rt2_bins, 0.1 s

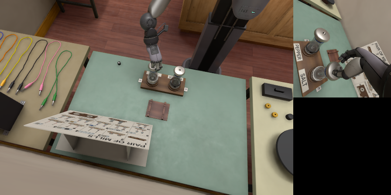R 506 -408 198, 0 0 -100, 87 50 0, 33, tips 12 15 104, 20 61 105, 5 61 105, -8 34 55. Base. Camera 992 -359 897, -40 -7 -91, -21 98 2

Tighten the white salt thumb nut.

0 129 129 128 128 128 128 193 128 129 128 128 128 128 128 128 128 128 128 128 128 128 128
